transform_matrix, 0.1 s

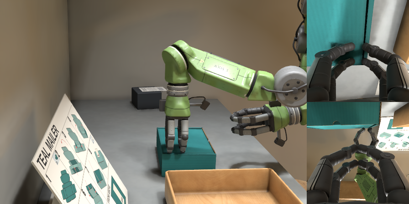R 405 29 139, 98 -4 -17, 4 100 0, 0, tips 19 -7 145, 18 7 146, -18 7 145, -18 -7 145. L 583 59 83, 1 7 -100, 4 100 7, 13, tips 18 15 144, 18 -14 144, -18 -13 144, -18 16 145. Base. Camera 767 1185 517, -10 -96 -26, -99 10 2
right matrix: -0.171 0.043 0.984 0.405 0.008 0.999 -0.042 0.029 -0.985 0.000 -0.172 0.139; gripper: 0.000; thumb: 0.019 -0.007 0.145; index: 0.018 0.007 0.146; middle: -0.018 0.007 0.145; ring: -0.018 -0.007 0.145
left matrix: -0.999 0.041 0.013 0.583 0.042 0.997 0.067 0.059 -0.010 0.068 -0.998 0.083; gripper: 0.013; thumb: 0.018 0.015 0.144; index: 0.018 -0.014 0.144; middle: -0.018 -0.013 0.144; ring: -0.018 0.016 0.145
base: 0.000 0.000 0.000

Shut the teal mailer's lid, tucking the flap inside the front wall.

right matrix: -0.180 0.048 0.982 0.425 0.068 0.997 -0.036 0.010 -0.981 0.061 -0.183 0.141; gripper: 0.024; thumb: 0.019 -0.022 0.146; index: 0.018 0.023 0.147; middle: -0.018 0.022 0.146; ring: -0.018 -0.022 0.147
left matrix: -0.999 0.046 0.002 0.582 0.046 0.998 0.048 0.058 0.000 0.048 -0.999 0.096; gripper: 0.024; thumb: 0.018 0.020 0.146; index: 0.018 -0.020 0.146; middle: -0.018 -0.020 0.146; ring: -0.018 0.019 0.146
